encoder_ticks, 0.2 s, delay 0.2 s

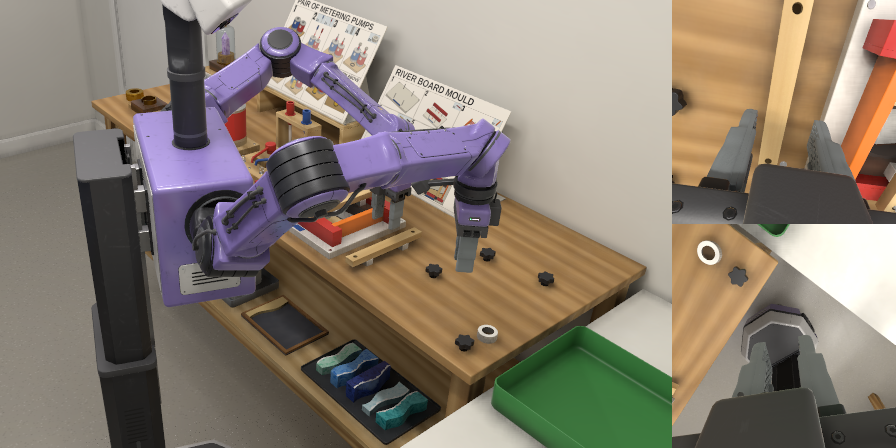R joints 169 42 16 105 -16 -95 73, 456 -331 262, 0 0 -100, -39 -92 0, 26. L joints 119 26 56 98 -42 -82 -76, 495 90 99, 0 1 -100, -35 94 1, 46. Torso joints 747. Base. Camera -120 -1261 958, 29 81 -51, 95 -32 4
3974,2527,2225,3241,1869,969,2884,26,3404,2339,2689,3168,1571,1120,1186,46,747,0,0,2048

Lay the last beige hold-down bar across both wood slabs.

3974,2527,2225,3240,1869,969,2884,26,3398,2332,2693,3161,1566,1126,1187,46,747,0,0,2048
